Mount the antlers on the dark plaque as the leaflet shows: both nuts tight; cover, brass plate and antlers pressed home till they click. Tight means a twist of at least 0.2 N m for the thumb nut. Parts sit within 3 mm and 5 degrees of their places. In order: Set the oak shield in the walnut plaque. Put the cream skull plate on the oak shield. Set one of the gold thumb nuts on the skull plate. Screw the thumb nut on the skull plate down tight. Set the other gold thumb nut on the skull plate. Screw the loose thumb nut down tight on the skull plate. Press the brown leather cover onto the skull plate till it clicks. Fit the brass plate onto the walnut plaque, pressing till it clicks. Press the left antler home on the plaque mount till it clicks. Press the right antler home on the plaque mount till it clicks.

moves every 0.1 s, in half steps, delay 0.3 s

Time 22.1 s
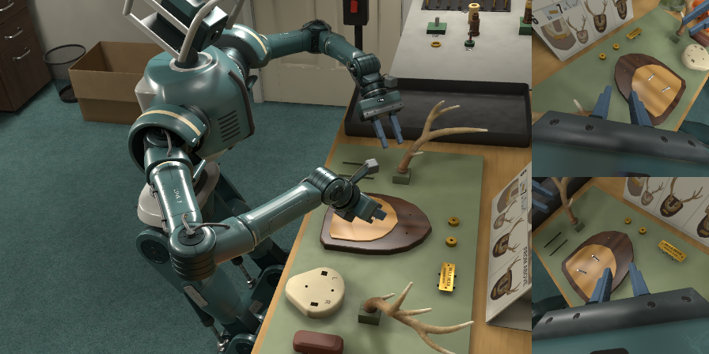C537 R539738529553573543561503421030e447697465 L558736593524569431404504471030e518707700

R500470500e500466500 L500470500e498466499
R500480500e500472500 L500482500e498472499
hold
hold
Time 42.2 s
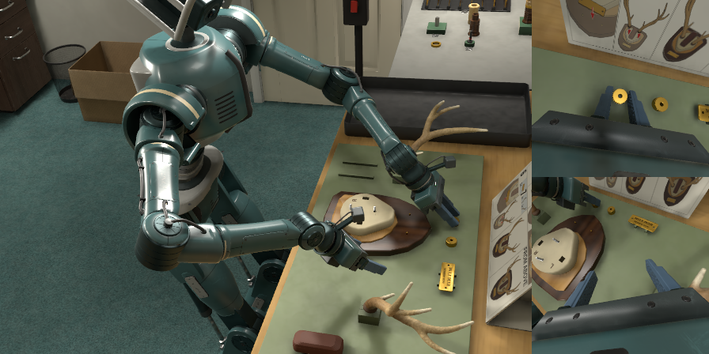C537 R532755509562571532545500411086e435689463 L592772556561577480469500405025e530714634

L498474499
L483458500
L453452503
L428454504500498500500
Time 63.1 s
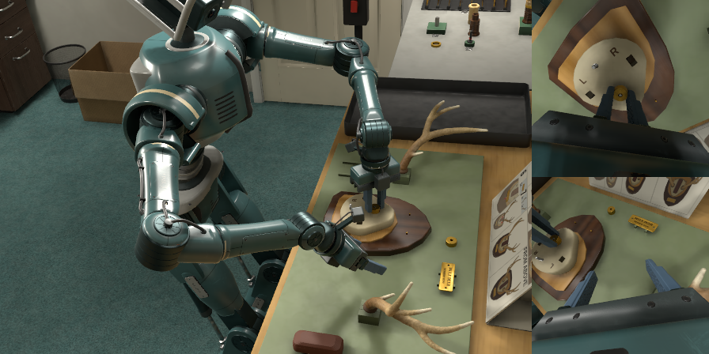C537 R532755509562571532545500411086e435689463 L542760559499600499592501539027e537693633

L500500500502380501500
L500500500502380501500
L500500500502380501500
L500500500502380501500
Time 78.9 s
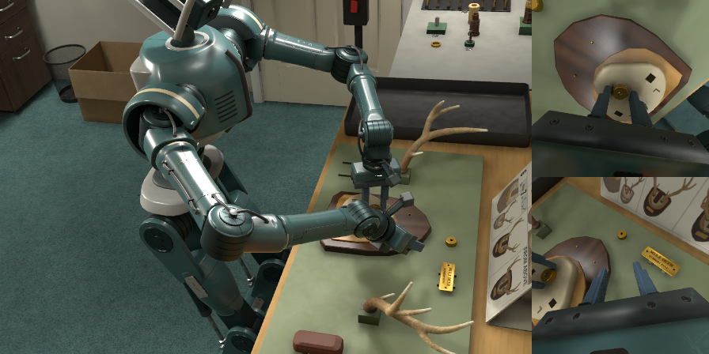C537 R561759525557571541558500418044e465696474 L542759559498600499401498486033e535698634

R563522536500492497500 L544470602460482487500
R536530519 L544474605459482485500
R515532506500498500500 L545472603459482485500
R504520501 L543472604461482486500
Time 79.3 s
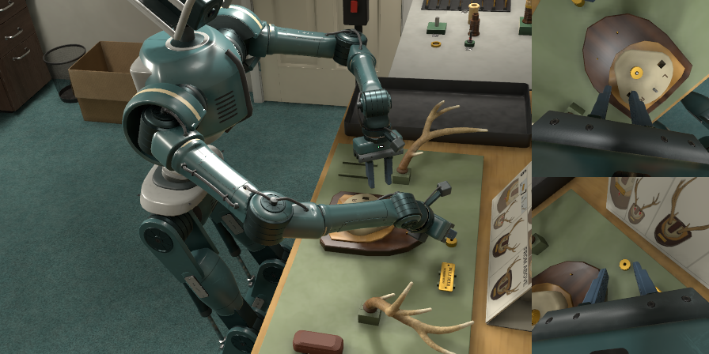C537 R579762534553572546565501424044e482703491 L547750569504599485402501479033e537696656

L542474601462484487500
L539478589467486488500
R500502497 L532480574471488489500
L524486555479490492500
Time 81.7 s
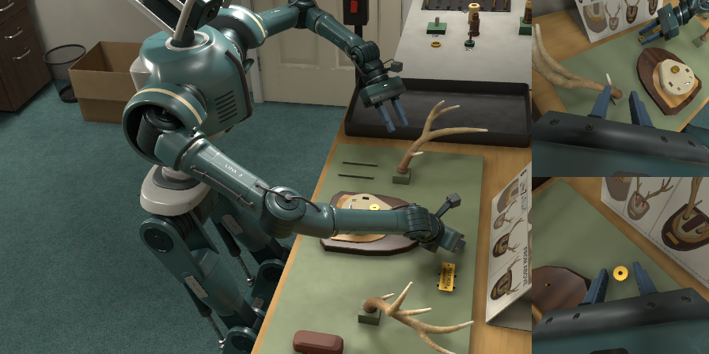C537 R585774538552571547567500426041e487710502 L565738612532571438411500454033e508691710

hold
R500498500
R500482500
R494462501
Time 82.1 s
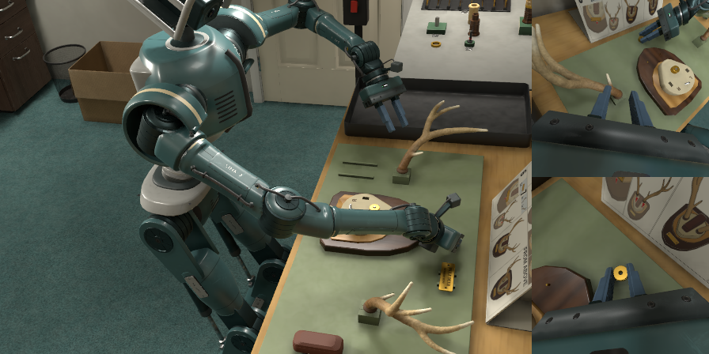C537 R585774538552571547567500426023e487710502 L565738612532571438411500454033e508691710

R473446510
R446440522
R423440533500498500500e465438427
R410444538
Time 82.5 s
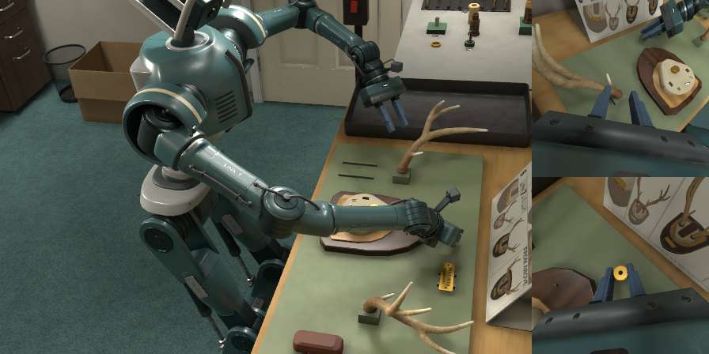C537 R584769538552571547567500426023e486708499 L565738612532571438411500454033e508691710

R402450542
R398458544502498501500
R397468545
R395480544
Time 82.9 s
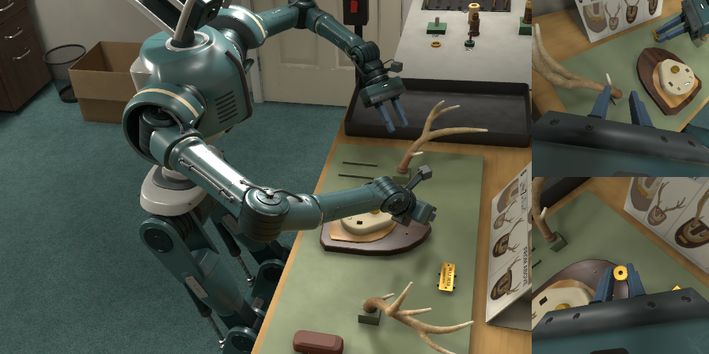C537 R568757546552571547567499426023e479696485 L565738612532571438411500454033e508691710

R398490544500498500500
R402498542
R415504537500498503500
R433508530
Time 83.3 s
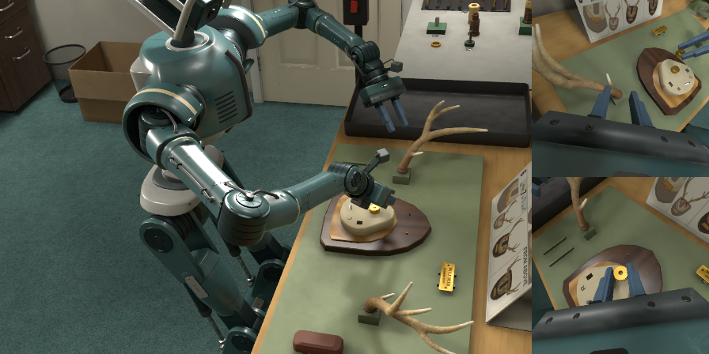C537 R546751555552571548568500427023e471690476 L565738612532571438411500454033e508691710

R456518519
R477524511e494516501
R492518504
hold
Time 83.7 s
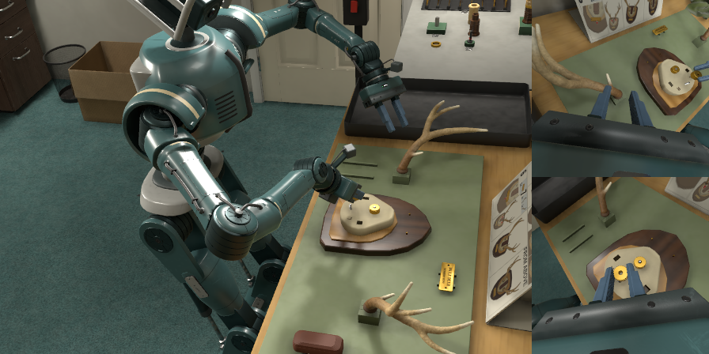C537 R529752563550571549569501427023e464696474 L565738612532571438411500454033e508691710

hold
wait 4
R500502500
R500506500
R500510500
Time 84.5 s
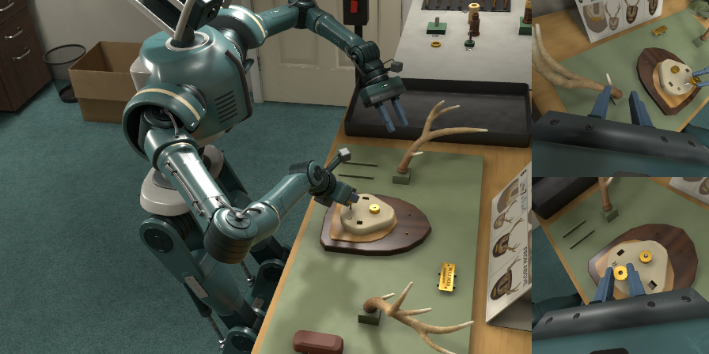C537 R528754564550572549569501427023e464698474 L565738612532571438411500454033e508691710

R500512497
R500512497
R500512497501500498500
R500512500
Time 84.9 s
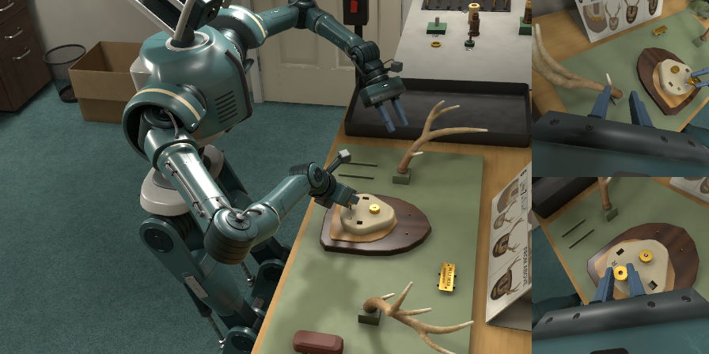C537 R528756564550571549569501427023e464699474 L565738612532571438411500454033e508691710

R500512500
R500512500
R500512500
R500508500
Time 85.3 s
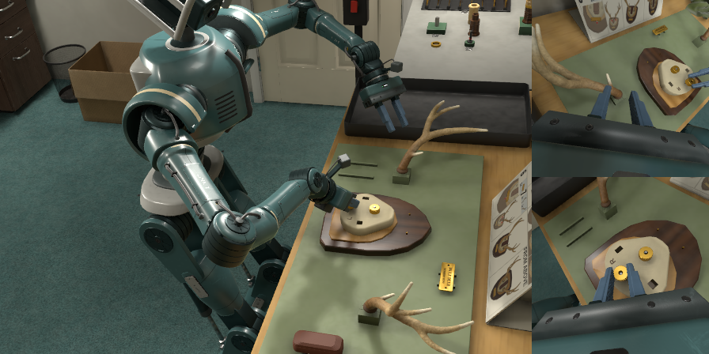C537 R528759563551571549569501427023e463701474 L565738612532571438411500454033e508691710

R500500500
hold
hold
hold
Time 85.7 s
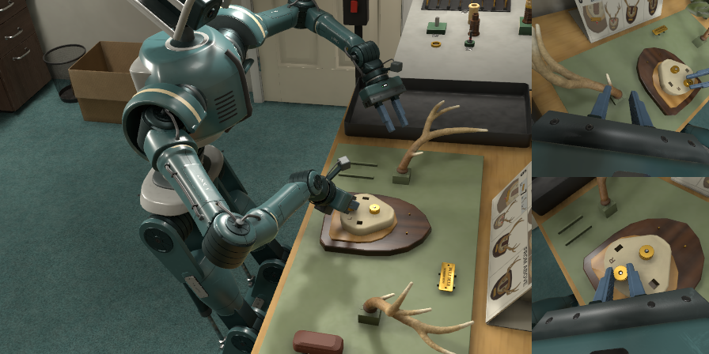C537 R528760563551571549569501428023e463702474 L565738612532571438411500454033e508691710

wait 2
R500500500502500501510
hold
R501500498499500502500
hold
R500500500499500502500
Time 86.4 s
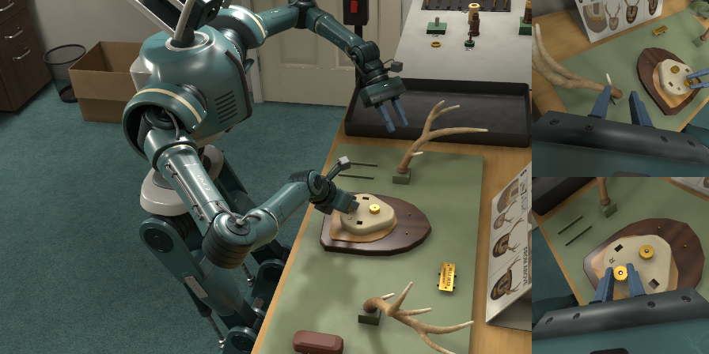C537 R527760563551571549569501428026e463702474 L565738612532571438411500454033e508691710

R500502500490500510500
R500504500480500520500
R500504500477500525500
R500504500475500527500
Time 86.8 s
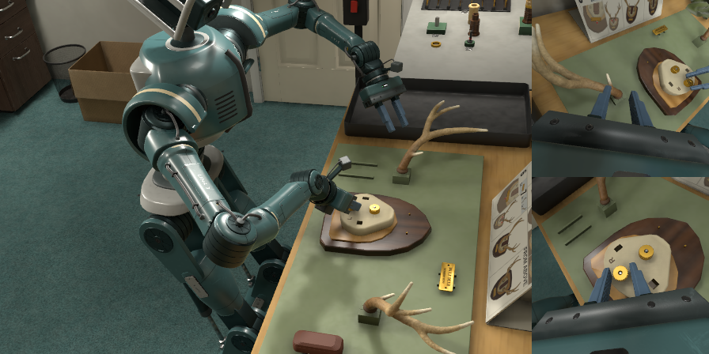C537 R528760563550571549569501428033e463701474 L565738612532571438411500454033e508691710

R498504499474498525500
R498502499474498525500
R500502497475500527500e550466540
R500502497475500527500
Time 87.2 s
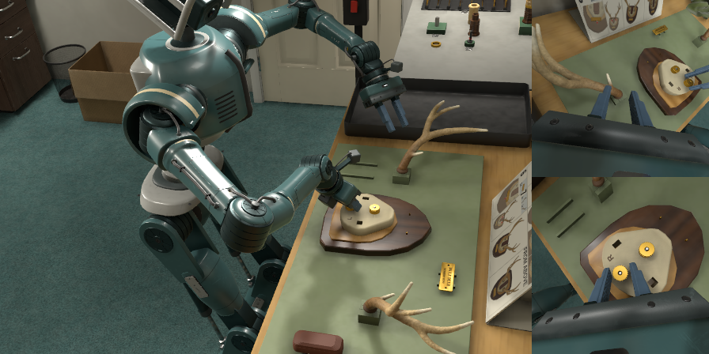C537 R528761563537585537569502427033e473695479 L565738612532571438411500454033e508691710

R497500498474500525500
R497500498474500525500
R498500499475500527500
R498498499478492523500
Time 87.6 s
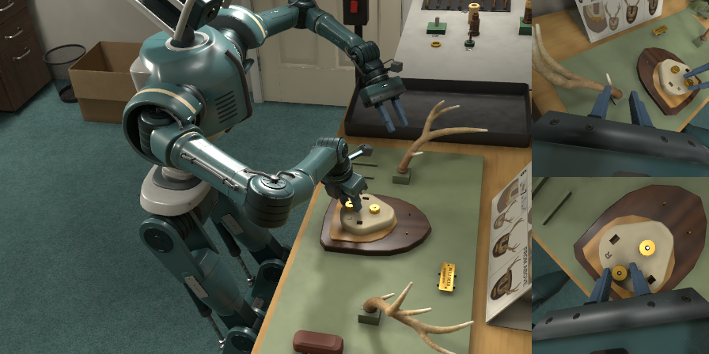C537 R528761562519596520569502428033e484689488 L565738612532571438411500454033e508691710

R498498499485456514500
R498500499495420504500
R501500498500400500500
R500500500501396498500
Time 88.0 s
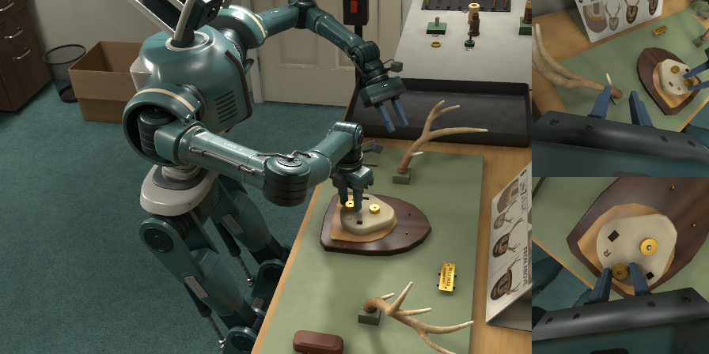C537 R527761562500600503570502429033e492686498 L565738612532571438411500454033e508691710

R500500500501396498500
R500500500500402500500
R500500500500438500500
hold
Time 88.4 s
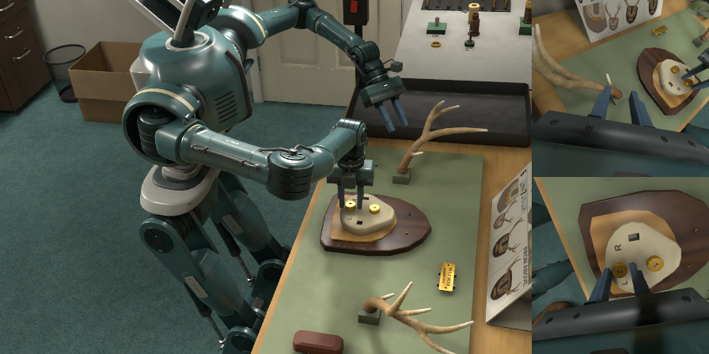C537 R527761562498600500599502487033e493685500 L565738612532571438411500454033e508691710

hold
R500500500500500500500
hold
R502500501500508500467
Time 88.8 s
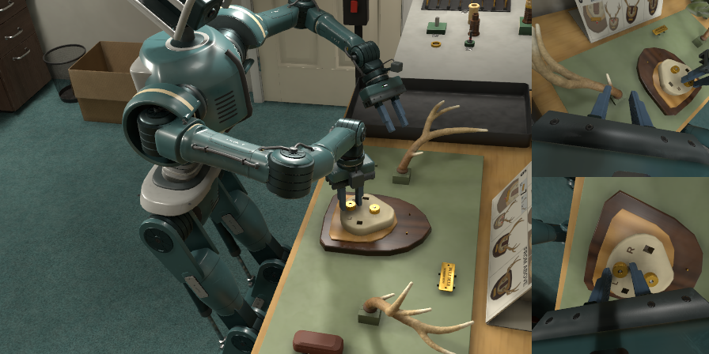C537 R527761562498600500594502533033e493684500 L565738612532571438411500454033e508691710

R502500501500546500500
R500500500500586500500e500500500
R502500501500608500500
R502500501498612499500
R502500501498612499500
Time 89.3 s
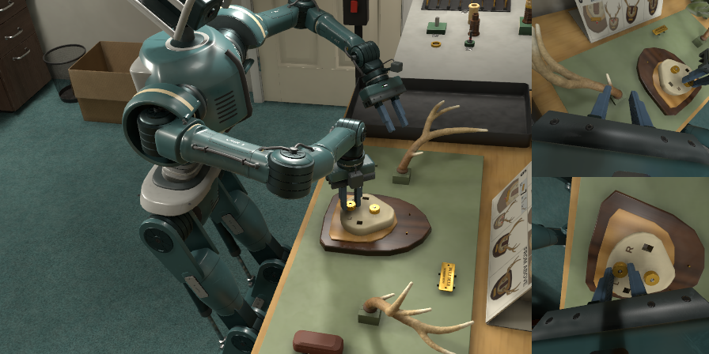C537 R527761562498600499598502520025e493685500 L565738612532571438411500454033e508691710

R503500500498612499500
R503500500498612499500
R503500500498612499500
R503500500498612499500e500500500
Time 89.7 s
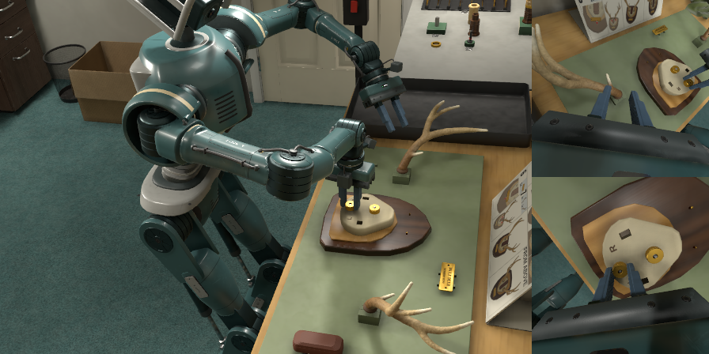C537 R527761562498600500583502444024e493686499 L565738612532571438411500454033e508691710

R504500498497612498500
R504500498496612499500
R504500498496612499500
R504500498496612499500
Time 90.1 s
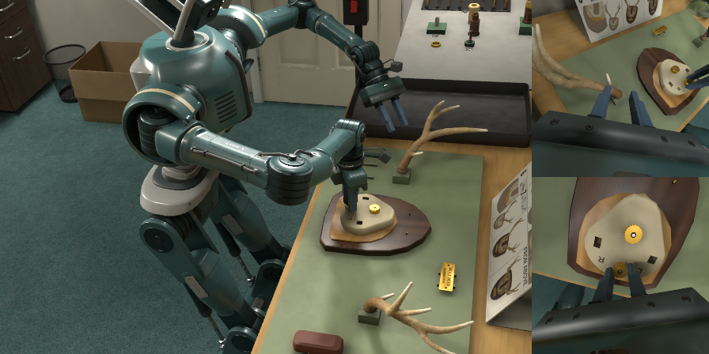C537 R527761562498600501516501401024e492687499 L565738612532571438411500454033e508691710

R504500498497612500500
R502500497497614500500
R502500497496614499500
R502500497497612500500
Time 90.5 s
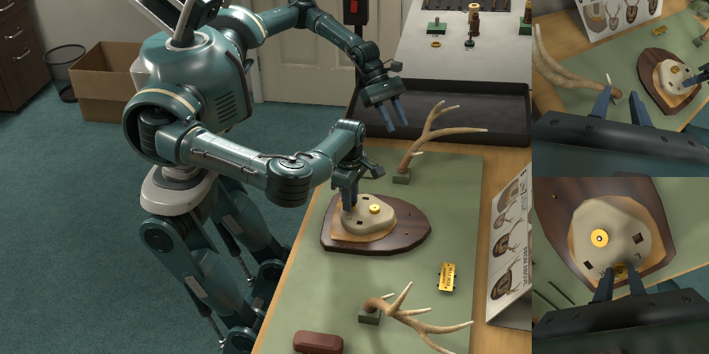C537 R527761562498600501439499421024e492689499 L565738612532571438411500454033e508691710

R502500497497604500500e500506503
R502500497497566500500
R501500496499526502500
hold
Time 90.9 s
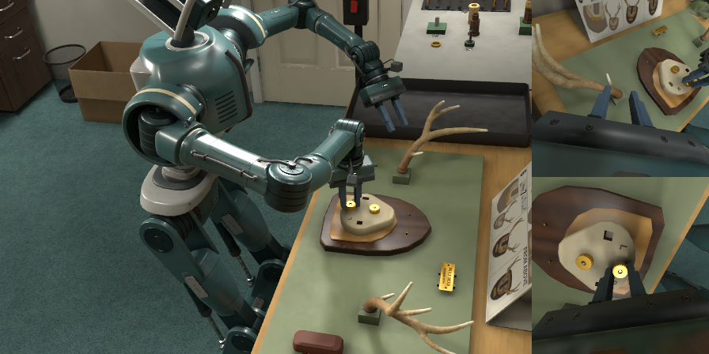C537 R527761563499600501400499491024e491692498 L565738612532571438411500454033e508691710

hold
R500500500500500500500
hold
hold
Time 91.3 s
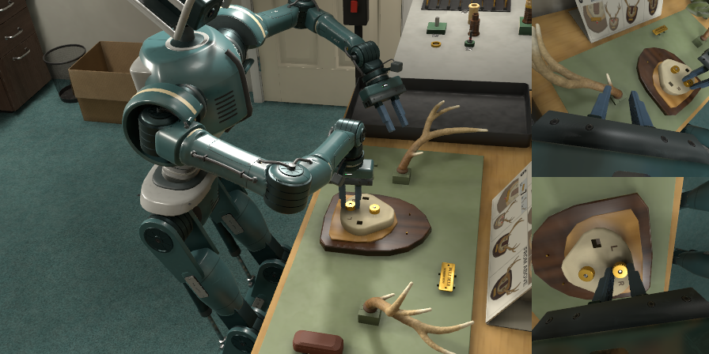C537 R527761563499600501402499521024e491692498 L565738612532571438411500454033e508691710

hold
R500500497499448502510
R501500496499398502509
R501500498500378500500
R500500500502378501500
R500500500502378501500
